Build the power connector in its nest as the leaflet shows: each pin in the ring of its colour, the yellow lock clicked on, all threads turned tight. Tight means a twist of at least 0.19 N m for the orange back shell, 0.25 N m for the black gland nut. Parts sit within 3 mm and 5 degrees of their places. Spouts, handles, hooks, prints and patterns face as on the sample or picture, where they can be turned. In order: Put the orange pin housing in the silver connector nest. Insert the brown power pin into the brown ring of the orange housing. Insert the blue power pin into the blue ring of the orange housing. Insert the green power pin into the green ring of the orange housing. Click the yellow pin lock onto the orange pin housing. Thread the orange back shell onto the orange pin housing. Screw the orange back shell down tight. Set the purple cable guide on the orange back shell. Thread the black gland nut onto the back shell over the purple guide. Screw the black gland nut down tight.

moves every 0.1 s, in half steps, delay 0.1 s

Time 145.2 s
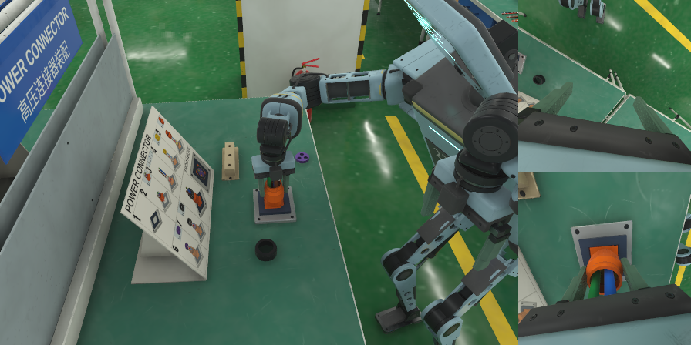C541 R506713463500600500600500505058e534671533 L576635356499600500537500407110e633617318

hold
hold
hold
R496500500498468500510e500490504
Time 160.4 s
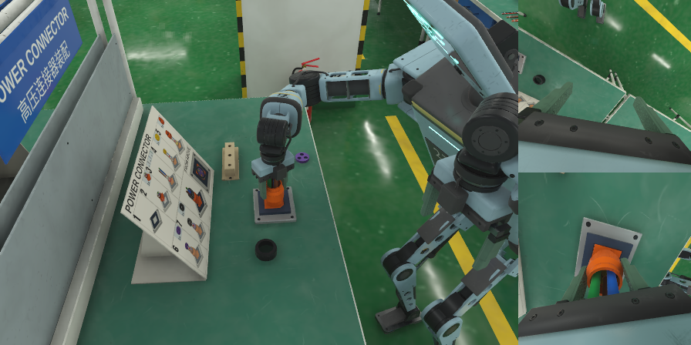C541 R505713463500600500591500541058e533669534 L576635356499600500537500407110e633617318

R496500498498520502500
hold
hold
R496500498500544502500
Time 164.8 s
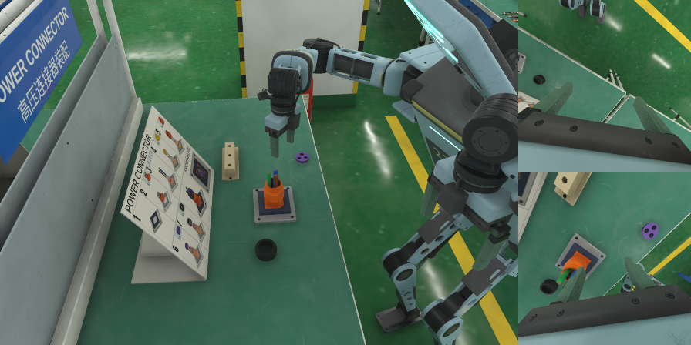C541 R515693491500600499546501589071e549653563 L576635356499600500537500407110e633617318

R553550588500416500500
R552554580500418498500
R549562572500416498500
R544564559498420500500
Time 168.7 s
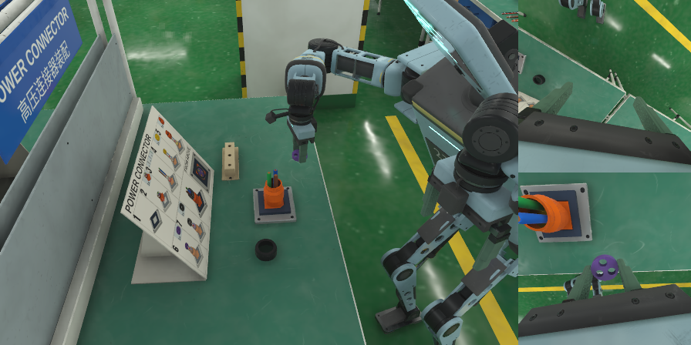C541 R524698485500600499480501598045e545655558 L576635356499600500537500407110e633617318

R466458415500522502500
R464464419500518502500
R463472427500514500500
R472486448
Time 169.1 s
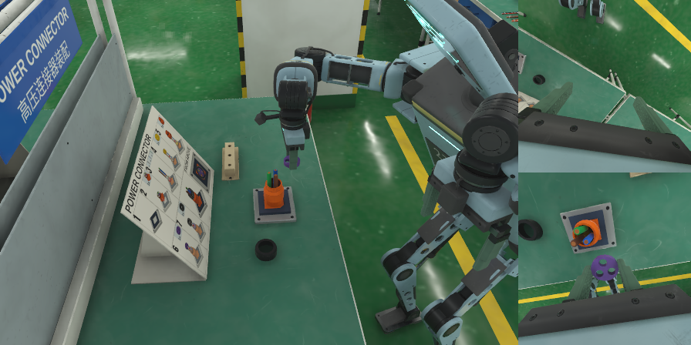C541 R517690467500600499494501600045e534653540 L576635355499600500537500407110e633617318

R482500469
R493504487
hold
hold
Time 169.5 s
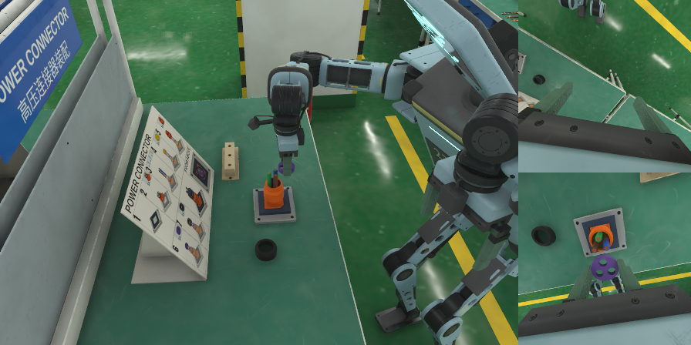C541 R514690463500600499495501600045e532653536 L576635356499600500537500407110e633617318

hold
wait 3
R484500499500502500500
R470500498500504500500
R462502497500506500500
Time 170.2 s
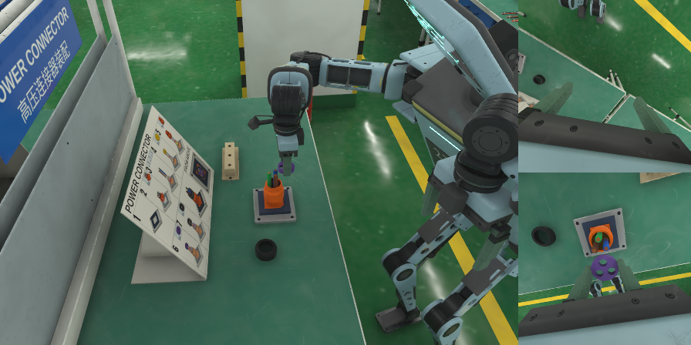C541 R512690463500600499496501600045e532653535 L576635356499600500537500407110e633617318

R462502497498506500500
R472504498
R484506499500502502500
R494510500
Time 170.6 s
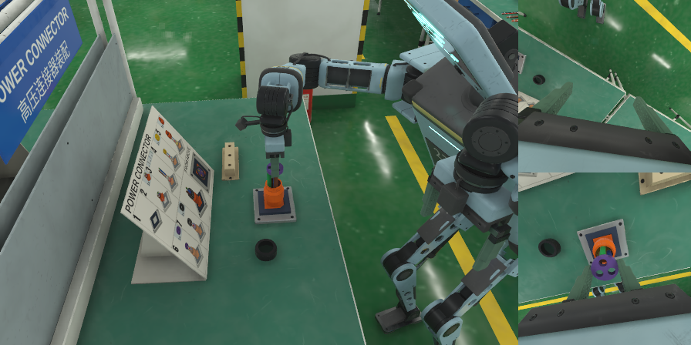C541 R506691463501600499499501600045e531654534 L576635356499600500537500407110e633617318

R500516500500500500500
R500524500
R500530500500496500500e502506504
R500532500500494500500
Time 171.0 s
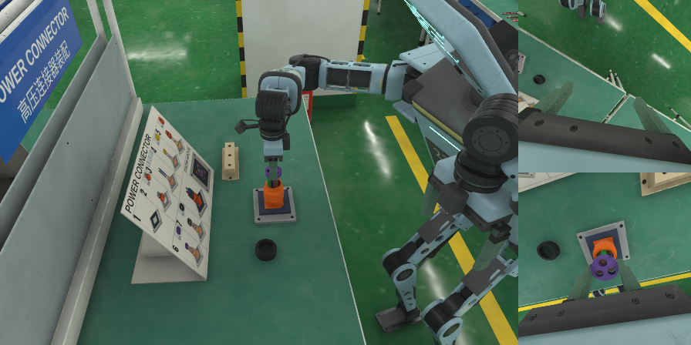C541 R505695462500600499499501600045e532655534 L576635356499600500537500407110e633617318

R500532500500494500500
R500530500500496500500
R500522500
R500514500
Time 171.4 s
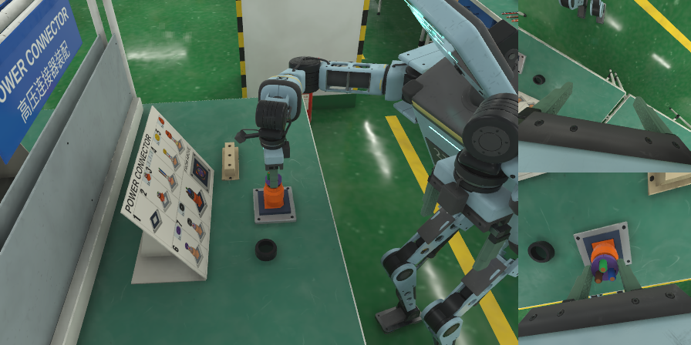C541 R505702462500600499495501600045e532657535 L576635356499600500537500407110e633617318

R500508500
hold
hold
R500502500500500500514
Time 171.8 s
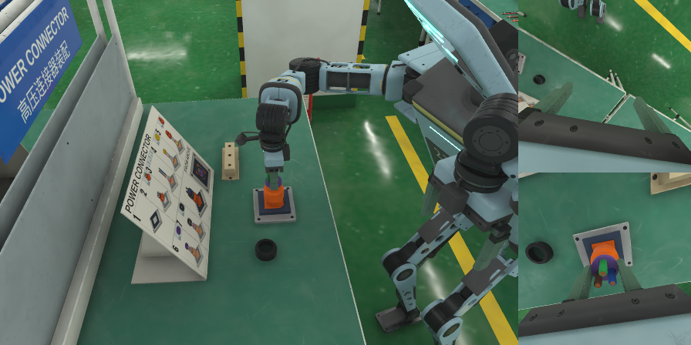C541 R505703463500600499495501600045e532658535 L576635356499600500537500407110e633617318

R500498500
R500488500
R500472500
R500450500
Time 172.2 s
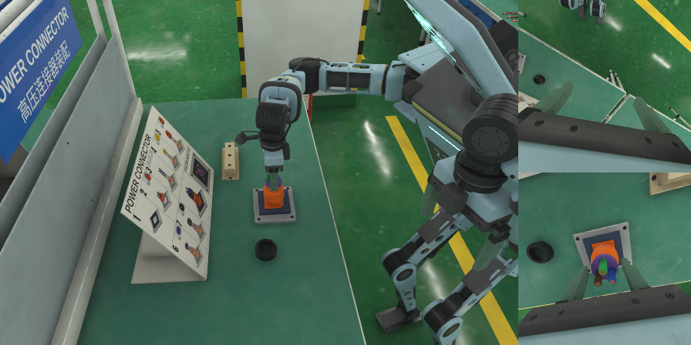C541 R505700463500600499495501600059e532657535 L576635356499600500538500407110e633617318

R500434496500496500523
R498438480500482500500
R493456459502464500500e487462459
R489486431502442500500e483466435
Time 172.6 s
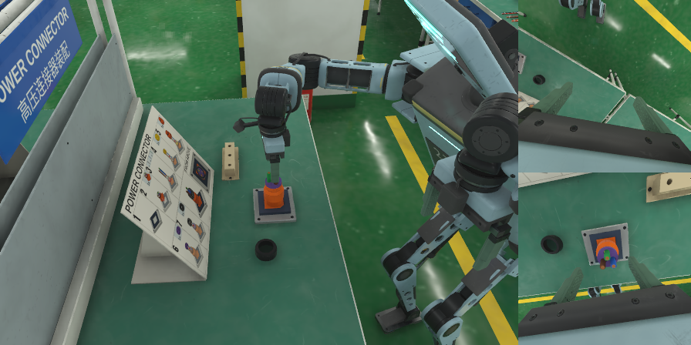C541 R505688458500600499482501598082e530650530 L576635356499600500537500407110e633617318

R485512409500422500500e482484416
R484532400500416500500
R483544402500414502500
R483554406500414502500
